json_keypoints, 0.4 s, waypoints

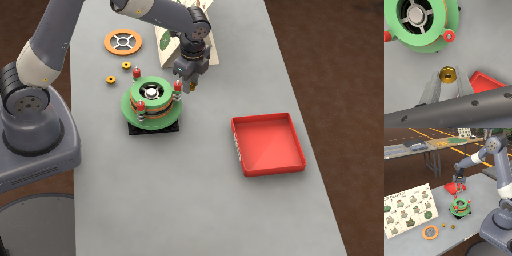R 502 -52 976, 0 -1 -100, 88 47 0, 28. Base. Camera -95 -1137 2277, 31 56 -77, 90 -44 5
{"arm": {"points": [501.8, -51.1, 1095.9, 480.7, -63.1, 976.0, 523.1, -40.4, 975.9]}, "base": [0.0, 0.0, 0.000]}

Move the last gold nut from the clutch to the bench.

{"arm": {"points": [510.4, -96.1, 1061.7, 501.0, -94.0, 941.6, 520.3, -99.5, 941.7]}, "base": [-0.2, 0.1, 0.000]}
